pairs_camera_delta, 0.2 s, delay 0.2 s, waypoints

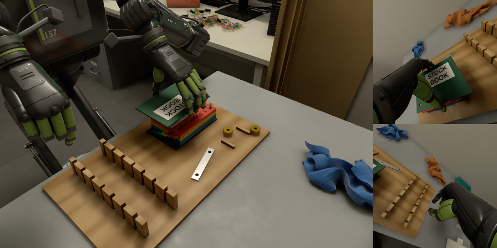R -220 20 506, 1 77 64, 75 41 -51, 7, tips 15 31 125, 16 62 125, 7 44 74, -10 40 66, -22 38 60. L -32 -52 705, 3 80 61, -79 -36 50, 96, tips 10 18 120, 22 -107 123, 3 -107 122, -13 -117 115, -28 -114 95. Base. Camera 1314, -1 -77 -64

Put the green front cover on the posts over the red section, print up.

R: position x=+0 y=+0 z=+0 rotation rx=+0.2 ry=-0.3 rz=+0.1 grip=+1 thumb thumb_x=+0 thumb_y=-1 thumb_z=+0 index index_x=+0 index_y=+1 index_z=+1 middle middle_x=+0 middle_y=+0 middle_z=+0 ring ring_x=+0 ring_y=+0 ring_z=+0 little little_x=+0 little_y=+0 little_z=-1 | L: position x=-1 y=+18 z=+15 rotation rx=+0.1 ry=-0.1 rz=+0.2 grip=-1 thumb thumb_x=-1 thumb_y=-9 thumb_z=+3 index index_x=+0 index_y=+4 index_z=+1 middle middle_x=+0 middle_y=+5 middle_z=+1 ring ring_x=+0 ring_y=+0 ring_z=+0 | base forward=+0 left=+0 turn_left=+0.0
